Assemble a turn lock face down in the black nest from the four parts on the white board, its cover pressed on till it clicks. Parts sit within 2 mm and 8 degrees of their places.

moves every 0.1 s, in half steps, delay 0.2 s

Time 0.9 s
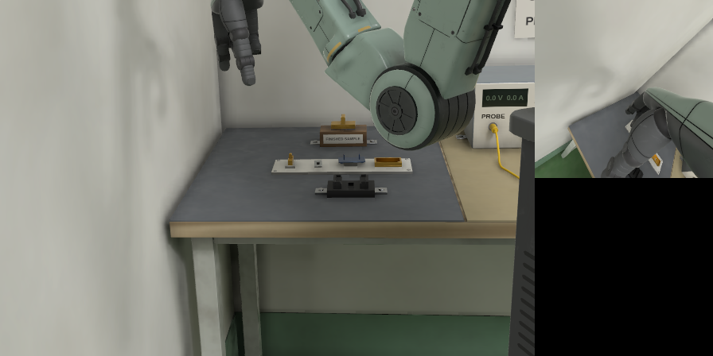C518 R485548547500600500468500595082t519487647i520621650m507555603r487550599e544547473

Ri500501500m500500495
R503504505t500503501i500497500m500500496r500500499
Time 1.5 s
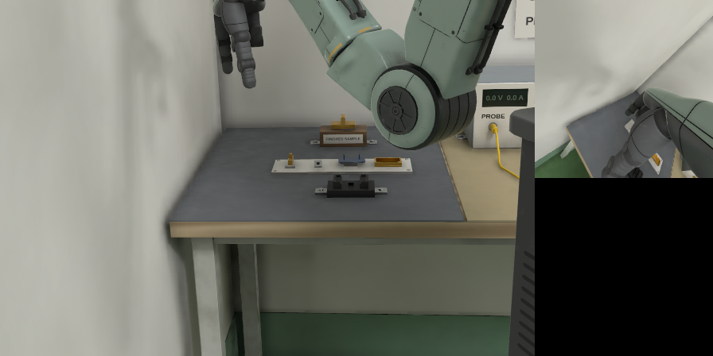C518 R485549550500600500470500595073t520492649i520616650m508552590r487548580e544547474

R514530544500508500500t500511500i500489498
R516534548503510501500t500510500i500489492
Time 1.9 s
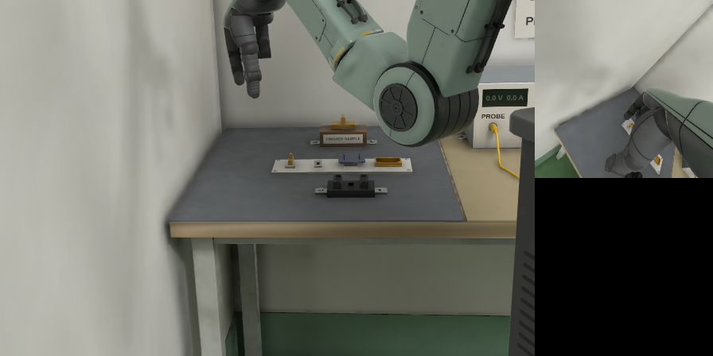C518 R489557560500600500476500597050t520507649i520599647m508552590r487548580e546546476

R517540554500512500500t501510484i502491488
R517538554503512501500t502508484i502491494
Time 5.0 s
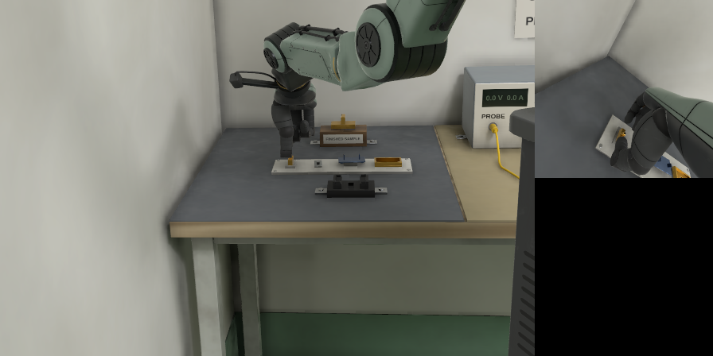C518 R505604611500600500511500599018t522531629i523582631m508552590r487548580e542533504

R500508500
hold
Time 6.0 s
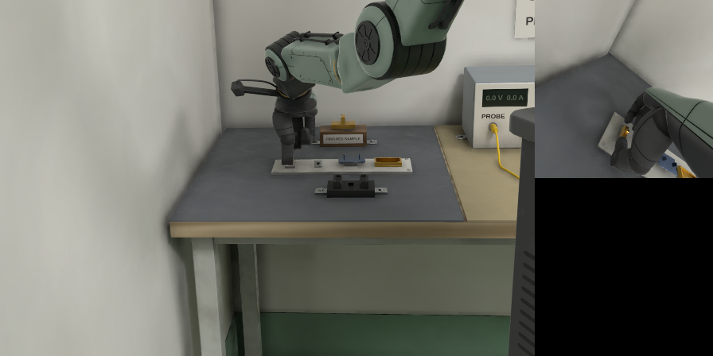C518 R505607611500600500511500599017t522531629i523582631m508552590r487548580e542532504

Rt500504500i501495500
Ri500495500
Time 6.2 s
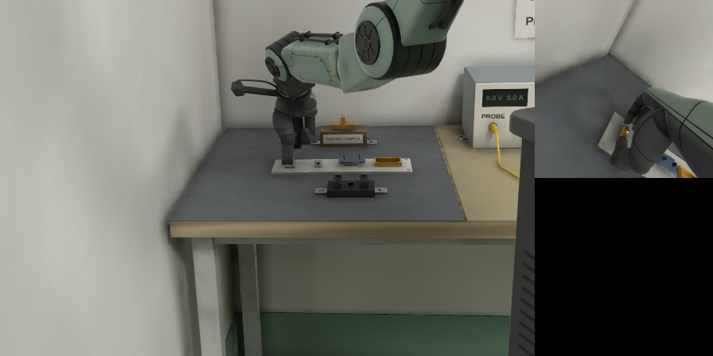C518 R505608611500600500511500599014t522533629i523579631m508552590r487548580e542532504

Rt500499500i500499500
Rt500499499i500498499m500500498r500500499
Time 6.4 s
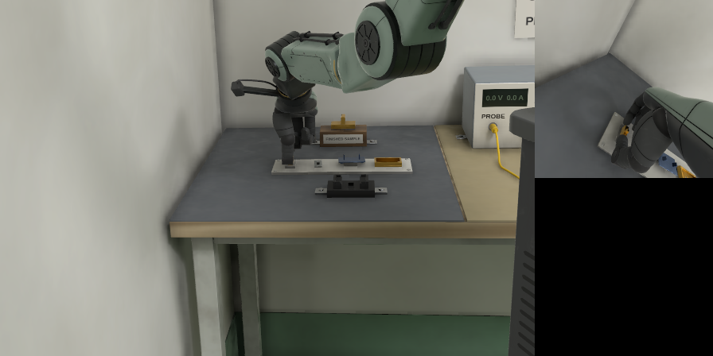C518 R505607611500600500511500599011t523534629i524577631m508552590r487548580e542532504

Rt500501498i500497498m500499496r500500496
Rt500502499
R500496500t500504499i500496499m500500496r500500496
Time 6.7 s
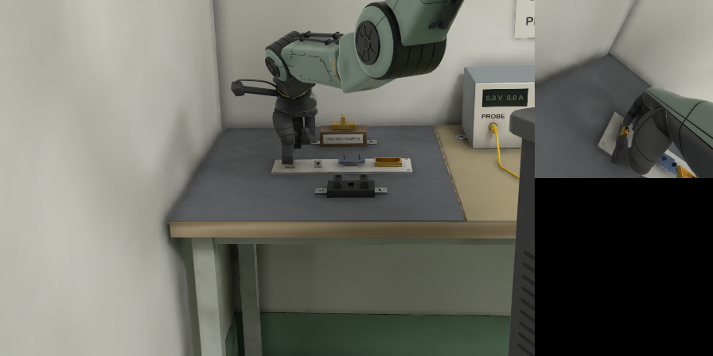C518 R505607611500600500511500599012t522533628i524576630m508552589r487548579e542532504

R500490500t500503499m500500496r500500497
R500486500m500500496r500500497
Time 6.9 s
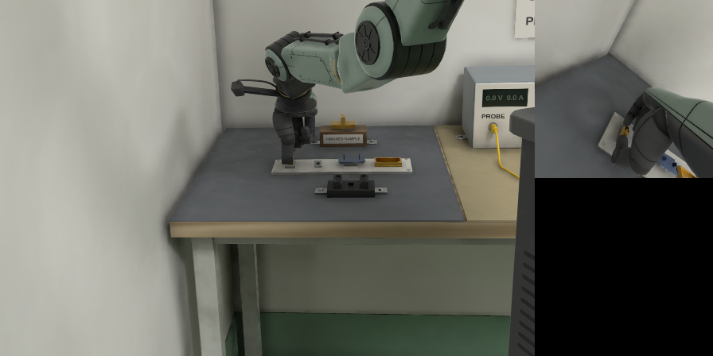C518 R505607611500600500511500599011t522534628i524576630m508551586r487549576e542532504

R502484499i501496498m500500496r500500497
R504478494m500500496r500501497
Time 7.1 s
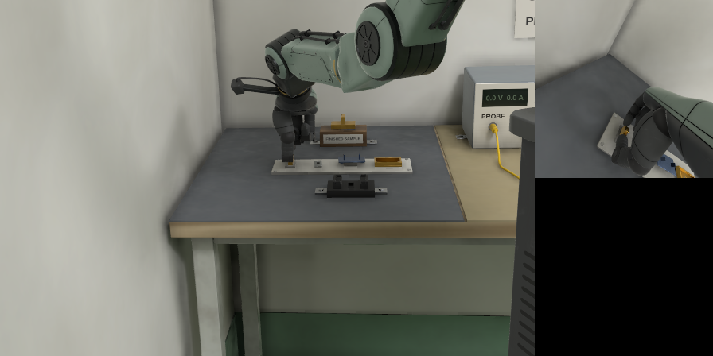C518 R505606611500600500511500599010t522534629i523576631m508552584r487549574e542532504

R509474487
R522478467m500501498r500501498
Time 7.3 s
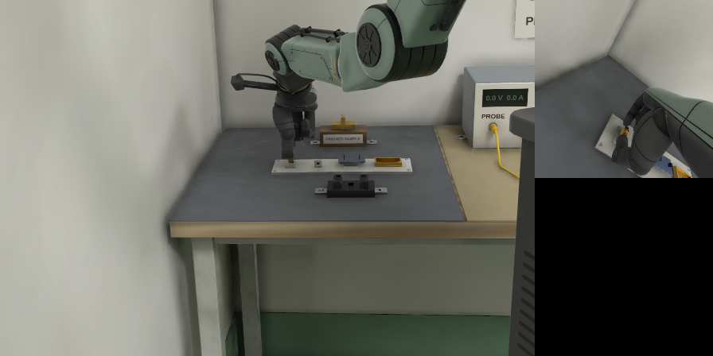C518 R506604611500600500511500599010t522534629i524576631m508552581r487549572e542533503

R537488447
R550496428m500501499r499501498
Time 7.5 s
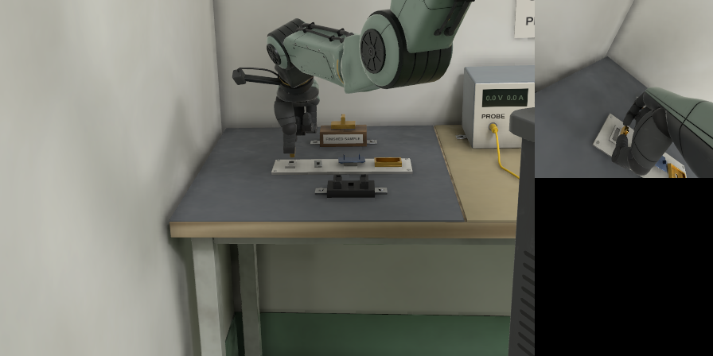C518 R508601608500600500511500599010t522535629i524576631m508552579r487550571e545537499

R556500418
R558502417
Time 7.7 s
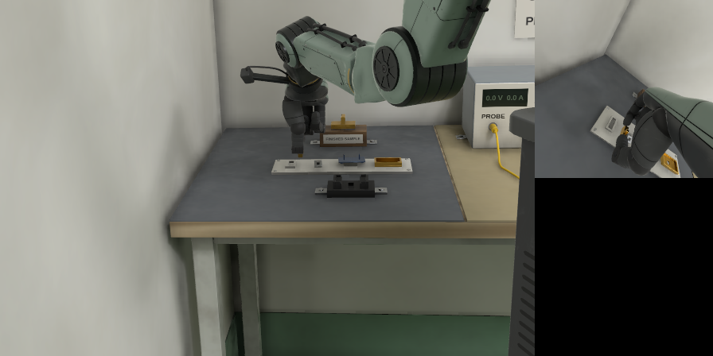C518 R513600600500600501511499599011t522535629i524576631m508553578r487550570e549542490

R555502421
R548502429
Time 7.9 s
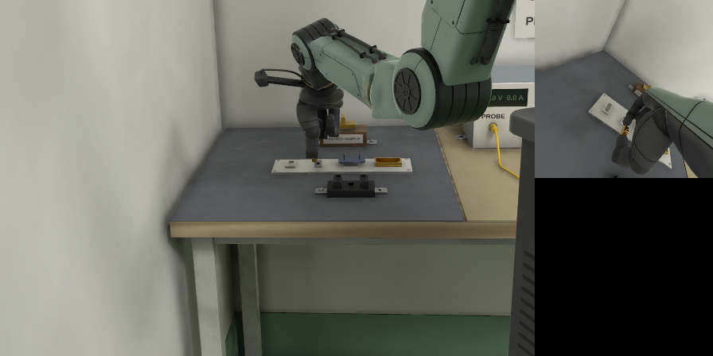C518 R518600593500600501511499599011t522535629i524576631m508553578r486551569e552545485

R542504438
R536508450
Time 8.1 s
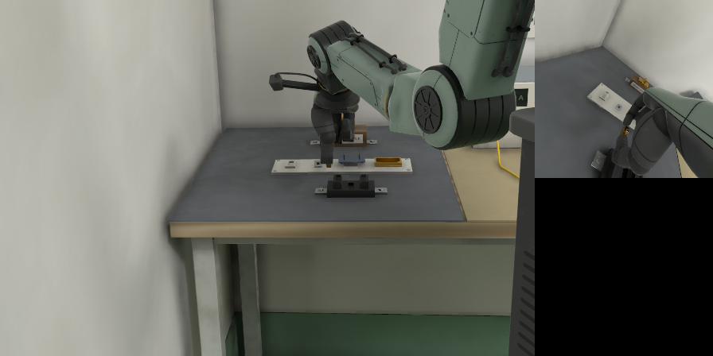C518 R524600584500600501511499599011t522535629i524576631m508553578r486551569e556548476

R529510462
R518514476
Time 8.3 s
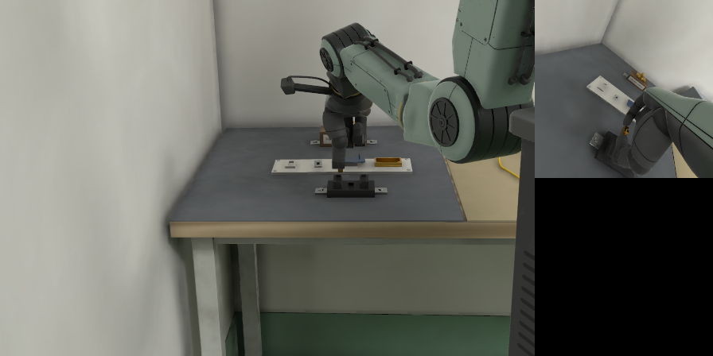C518 R528600578500600501511499599011t522535629i524576631m508553578r486551569e560550468

R507516488
R503512496
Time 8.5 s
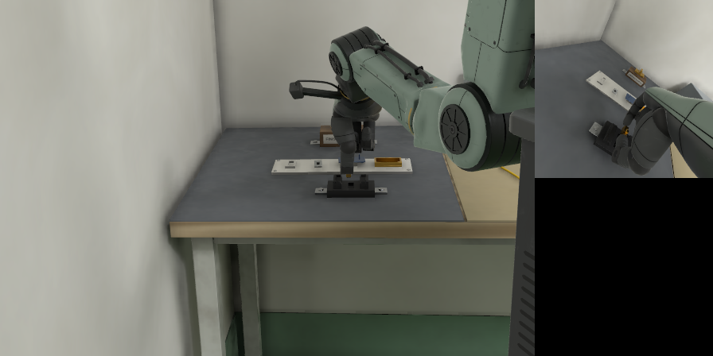C518 R531601574500600501511499599011t522535629i524576631m508553578r486551569e562551464

R500504500
hold
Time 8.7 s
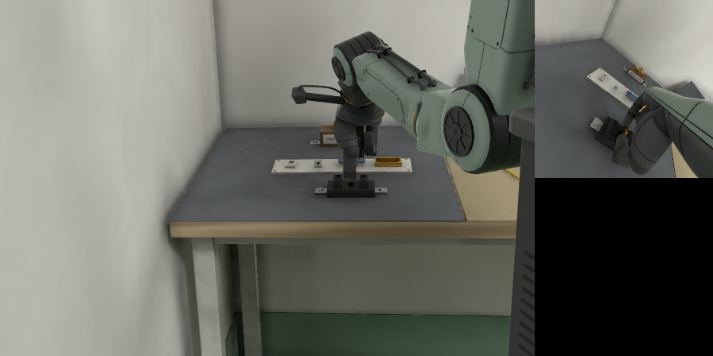C518 R531603573500600500511500599011t522535629i524576631m508553578r486551569e562551462

hold
R500502500500498504500
R500506500499498507500
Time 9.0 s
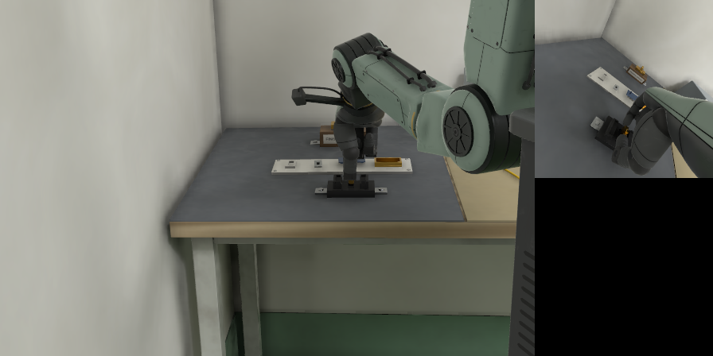C518 R531604573500600500511500599011t522535629i524576631m508553578r486551569e562551462

R500508500501498506500
R500508500
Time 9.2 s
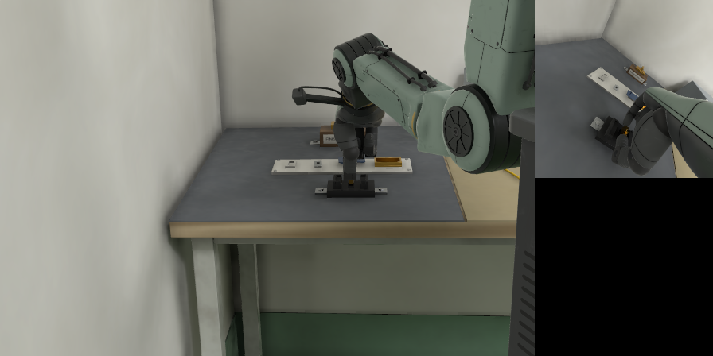C518 R531604573499600500511500599011t522535629i524576631m508553578r486551569e563552462

R500508500500500500500
R500506500
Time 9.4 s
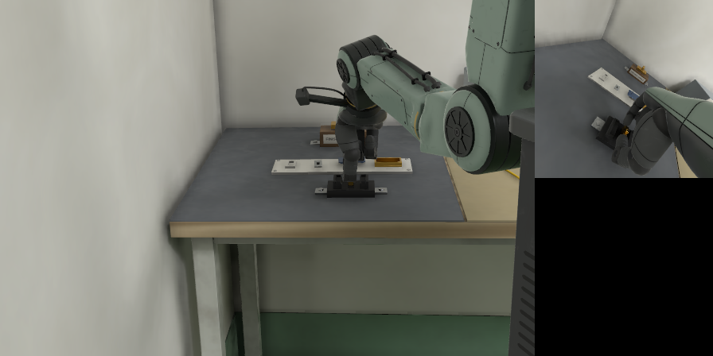C518 R531605573496600500510500600011t522535629i524576631m508553578r486551569e563552461

R500506500
R499506498
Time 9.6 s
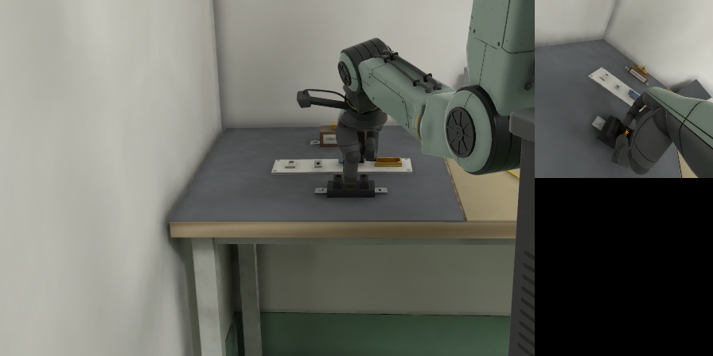C518 R531606573496600500510500600011t522535629i524576631m508553578r486551569e563552461

hold
hold
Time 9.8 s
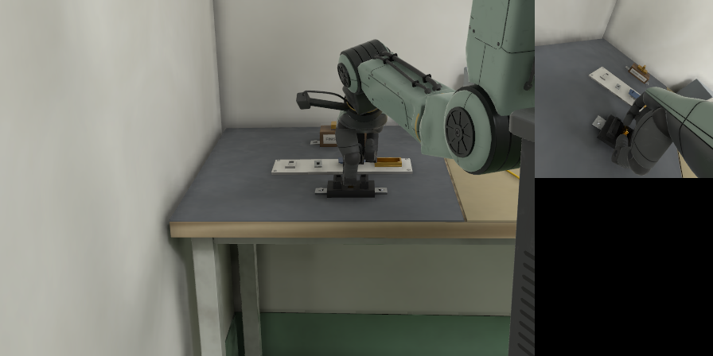C518 R531606573496600500510500600011t523534629i524576631m508553578r486551569e563552461

R500500500
hold
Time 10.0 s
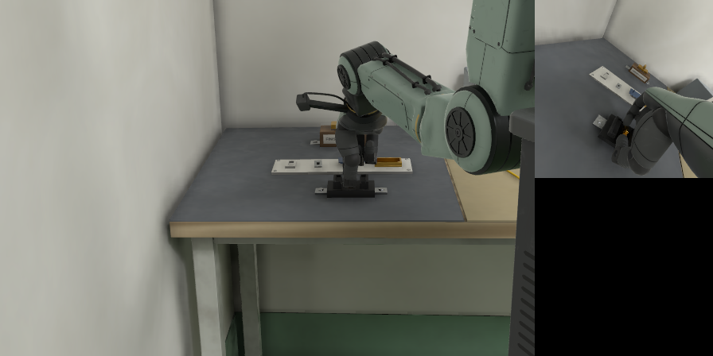C518 R531607573496600500510500600011t523535629i524576631m508553578r486551569e563552461

Ri501497499
R500502500t500501500i500499500
Rt500499500i500501500
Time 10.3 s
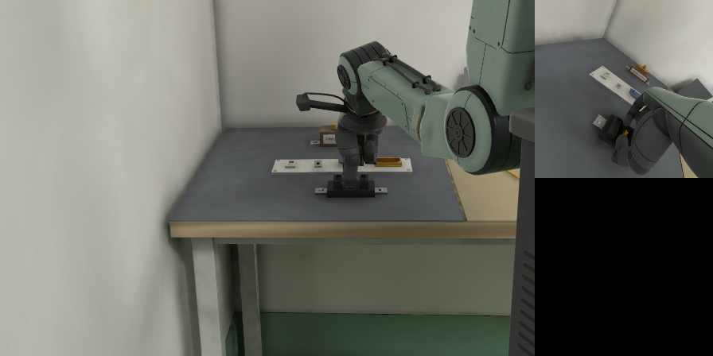C518 R531607573496600500510500600011t523535629i524576631m508553578r486551569e563552461

R500500500
R500498500t500498500i500502500
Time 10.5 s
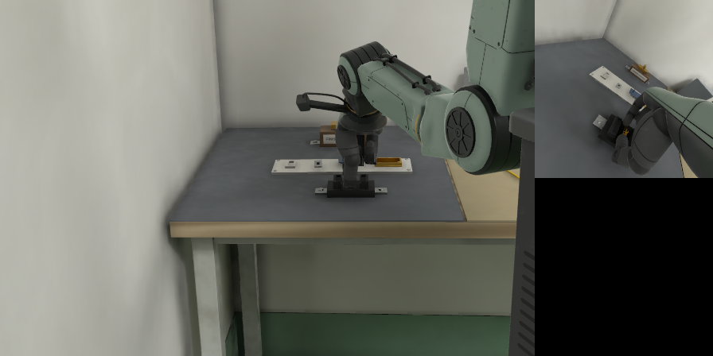C518 R531607573496600500510500600011t523535629i524576631m508553578r486551569e563552461

R500492500t500498500i499503500m500500501r500500501
R500484500t500496500i499506500m500499506r500498505
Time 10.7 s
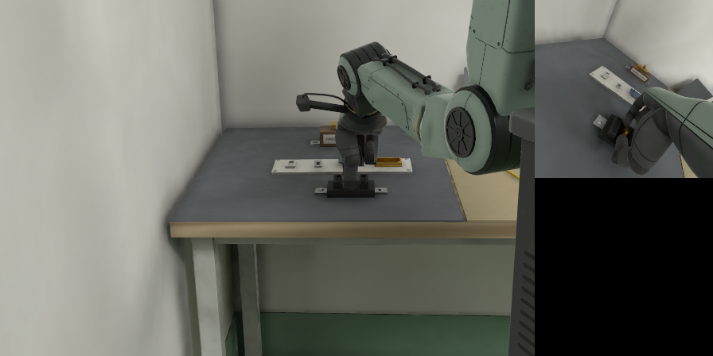C518 R531607573496600500510500600012t522534629i524577631m508553578r486551569e563552461

R503476501t500497500m500500507r500499506
R505472506m500500507r500499507
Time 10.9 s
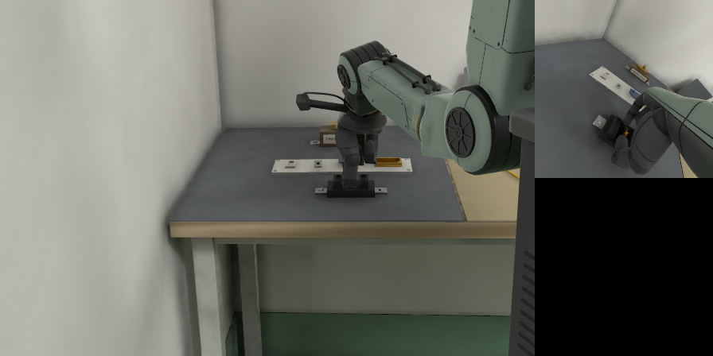C518 R531606573496600500510500600014t522533629i524578631m508553578r486551569e563552461

R516476524m500500506r501499506
R529484546499500498500
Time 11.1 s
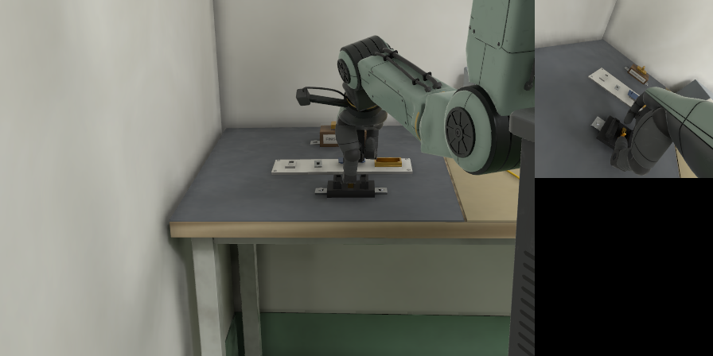C518 R531604573496600500510500600018t522530629i523582631m508552583r486549573e563552461

R540492565r500500503
R548498573499502498500
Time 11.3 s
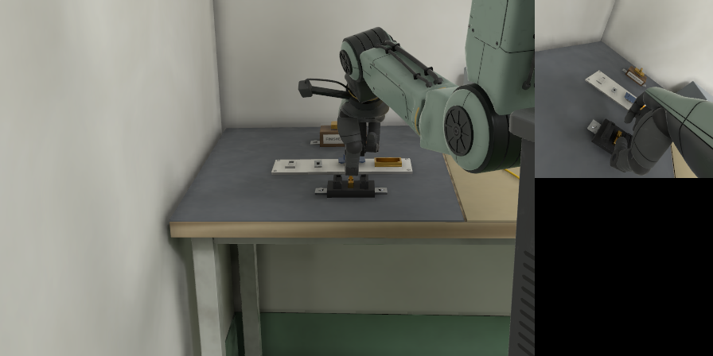C518 R533601575496600500510500600019t522530629i523583631m508552587r486549577e563551463

R548500573501502497500r500500501
R543500568501500497500
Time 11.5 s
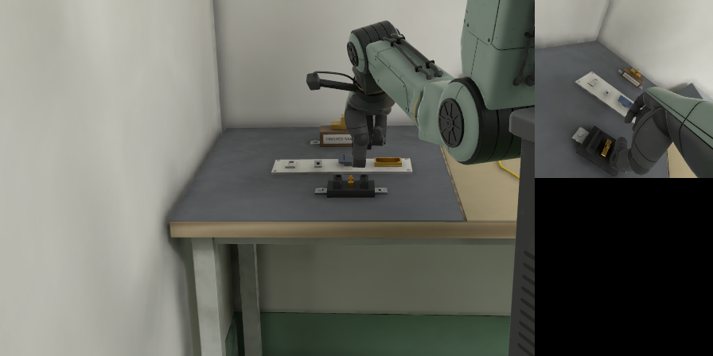C518 R537600582497600500510501600019t522530629i523583631m508552589r487548579e562550469

R539504559501500497500
R535506550503502496500
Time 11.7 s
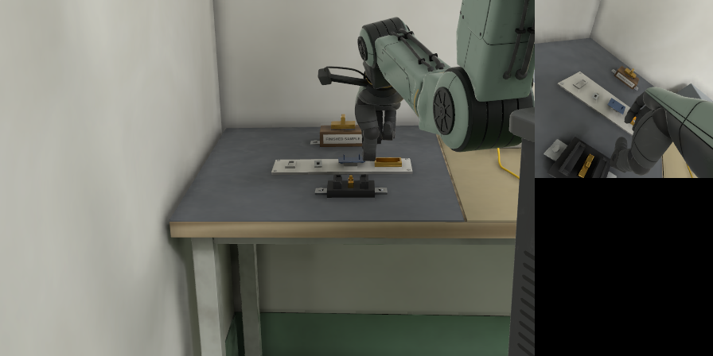C518 R544600592498600499511501599019t522530629i523583631m508552589r487548580e562548479

R527514538
R518518529
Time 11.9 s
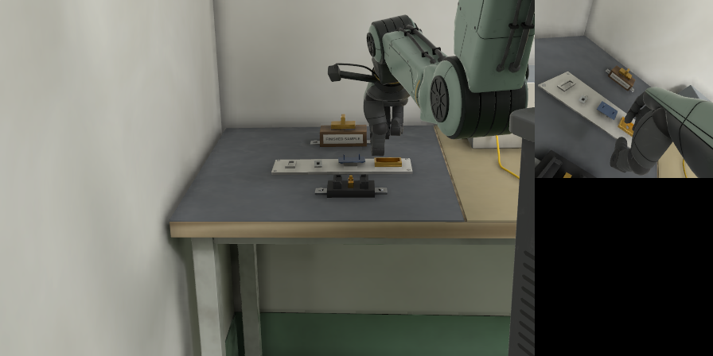C518 R548601599499600499511501599019t522530629i523583631m508552589r487548580e563546484

R511518519
R508514512
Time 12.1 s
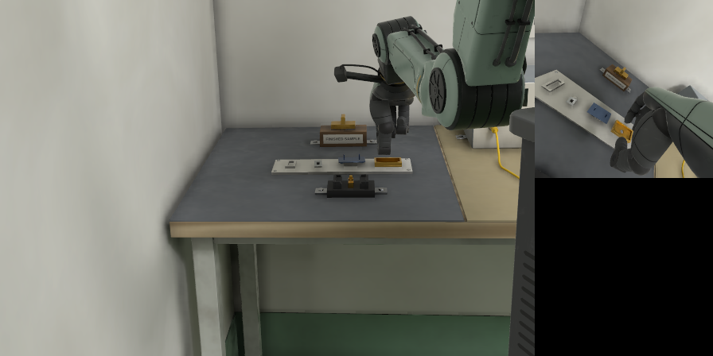C518 R551602602499600500511501599019t522530629i523583631m508552589r487548580e563545486

R504508505
hold
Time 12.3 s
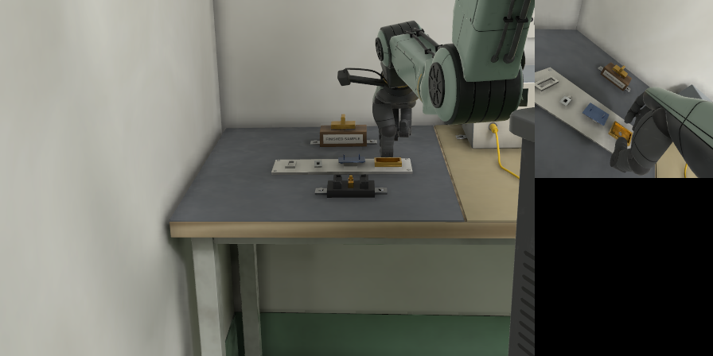C518 R552604605499600500511500599019t522530629i523583631m508552589r487548580e563544489

hold
hold
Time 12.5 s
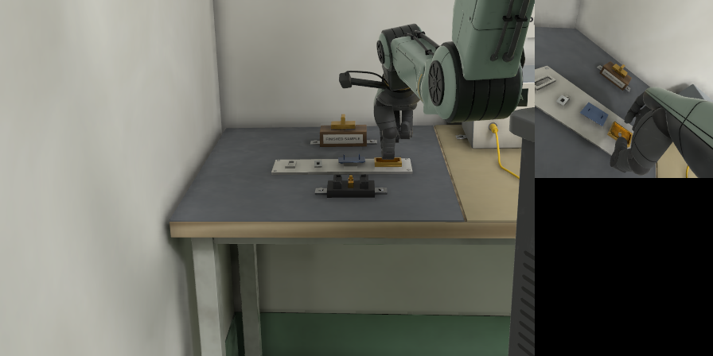C518 R552605605499600500511500599019t522530629i523583631m508552589r487548580e563544489

R499506503
R499512507
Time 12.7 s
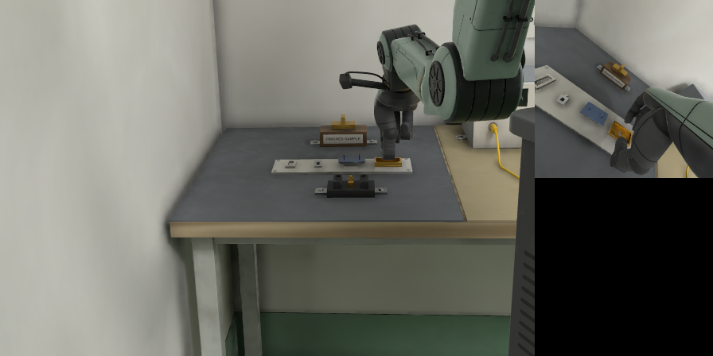C518 R553605605500600500511500599019t522530629i523583631m508552589r487548580e563544489

R500512504
R501512502
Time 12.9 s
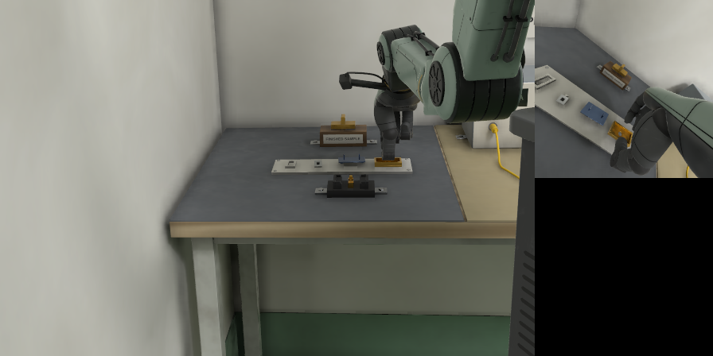C518 R553606605500600500511500599019t522530629i523583631m508552589r487548580e563544489

R500508500
R500504500
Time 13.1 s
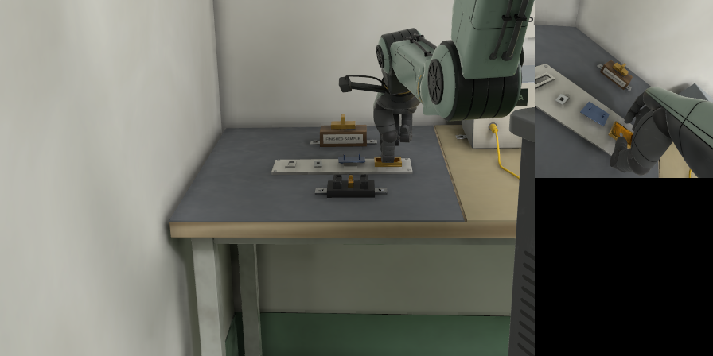C518 R552607606500600500511500599019t522530629i523583631m508552589r487548580e563544490

hold
R500502500
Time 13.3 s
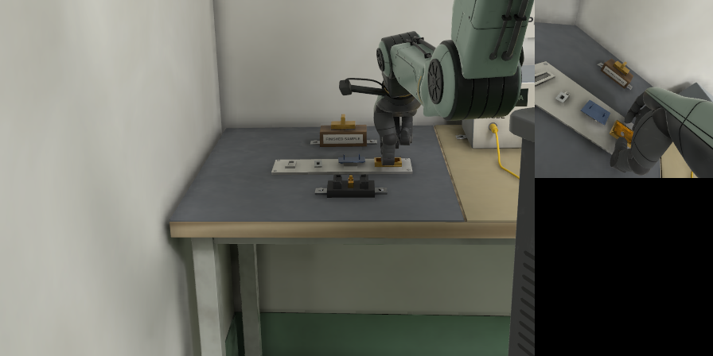C518 R553608606500600500511500599019t522530629i523583631m508552589r487548580e563544490

hold
hold
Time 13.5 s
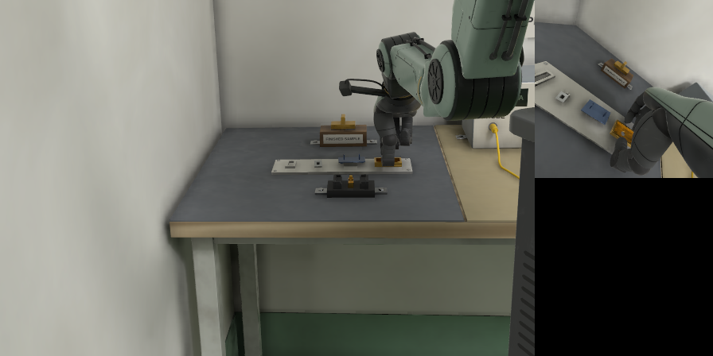C518 R553608606500600500511500599019t522530629i523583631m508552589r487548580e563544490

hold
Rt500504500i500496500
Rt500505500i501495500
Ri501495500
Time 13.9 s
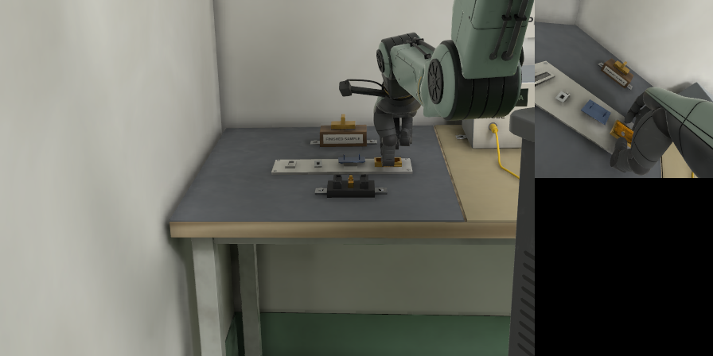C518 R553608606500600500511500599019t522530629i523583631m508552589r487548580e563544490

Ri501495500
Ri500495500
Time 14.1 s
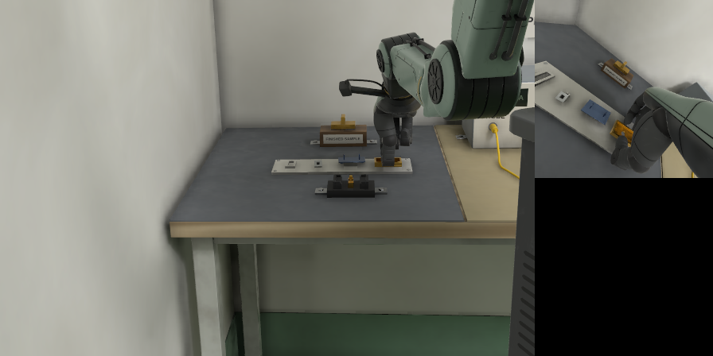C518 R553608606500600500511500599013t522533629i523579631m508552589r487548580e563544490

R500502500t500498499i500498499
Rt500501498i500497498m500500499r500500498
Rt501504498i501496497m500500496r500500496
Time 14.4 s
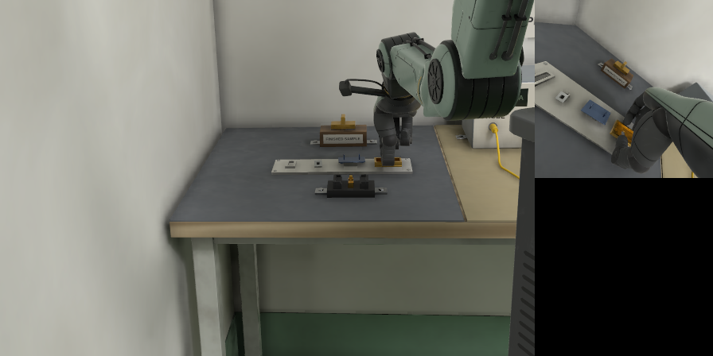C518 R553608606500600500511500599012t522534629i524577631m508552589r487548580e563544490

R500498500
R500494500t500506498i501494498m500500496r500500496
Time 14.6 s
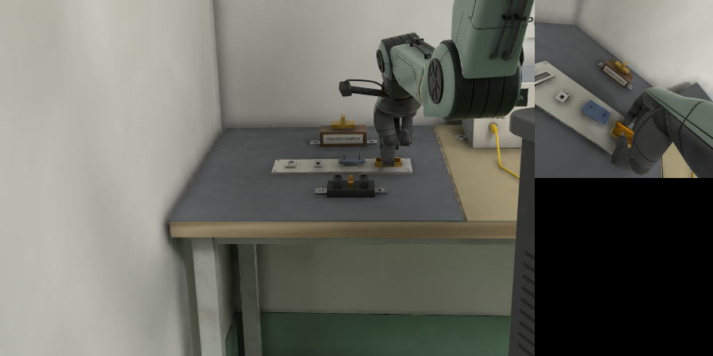C518 R553609606500600500511500599012t522533628i524577630m508552589r487548579e563544490

R500488500i501493498m500500496r500500497
R500484500m500500496r500500497
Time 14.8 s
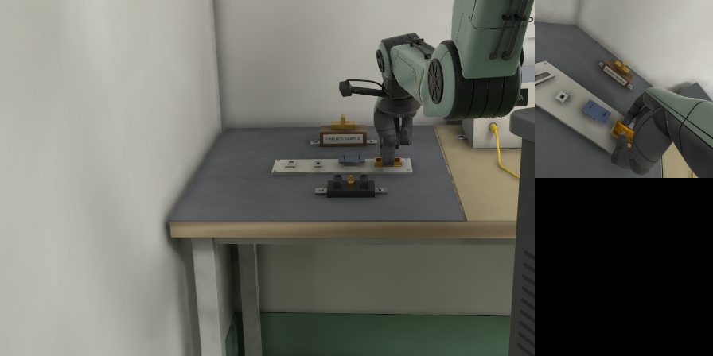C518 R553609606500600500511500599012t523533629i524577630m508552586r487548577e563544490

R500480500m500500496r500500497
R499474498
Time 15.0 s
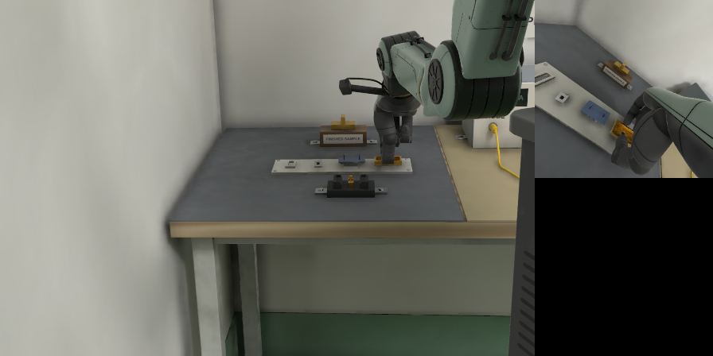C518 R553607606500600500511500599012t523534629i524577631m508552584r487548575e563544490

R491472486i501493497m500500496r500501497
R477476466
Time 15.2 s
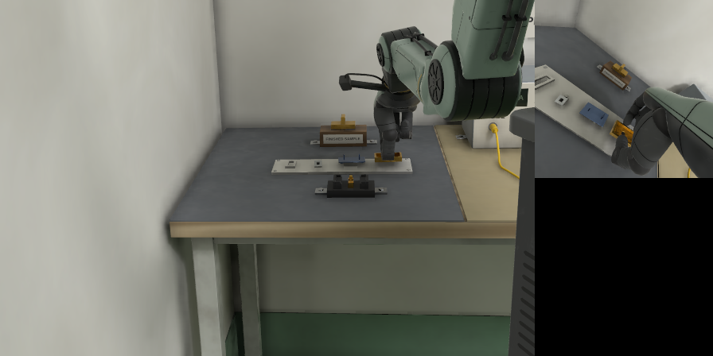C518 R553605606500600500511500599012t522534629i524577631m508552581r487548572e563544489

R466484447m500501497r500501497
R457492432
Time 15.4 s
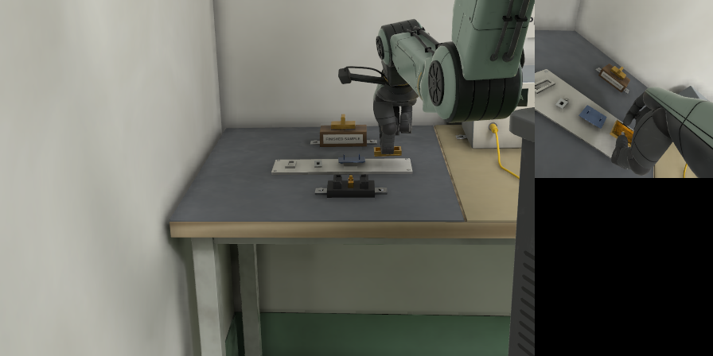C518 R552602605500600500511500599012t522534629i524577631m508552579r487549571e563544488

R452498427m500502498r500501498
R453500429
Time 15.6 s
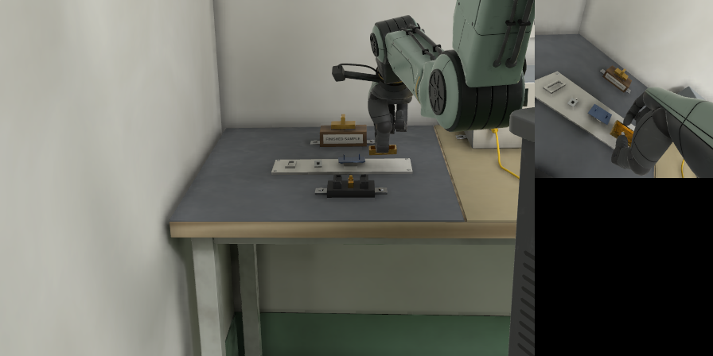C518 R548600599500600501511499599012t522534629i523577631m508553577r487549570e562546483

R458502436r499502499
R465502444
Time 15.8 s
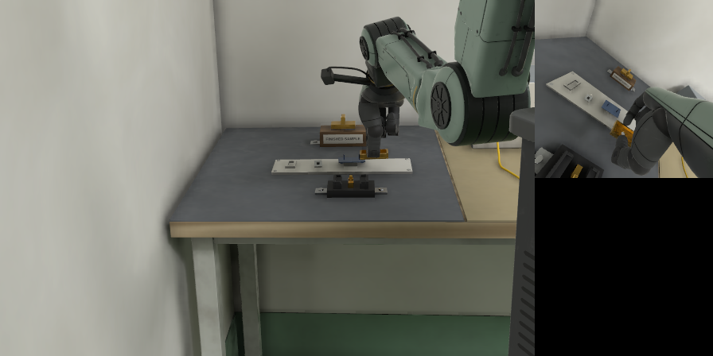C518 R543600591500600501511499599012t522534629i523577631m508554576r487550568e562549476

R470502455
R475502461
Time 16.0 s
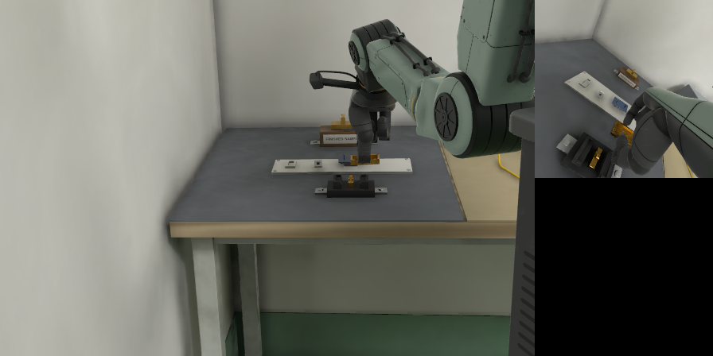C518 R538600583500600501511499599013t522534629i523577631m508555575r487551568e562550470

R482502471
R486504480
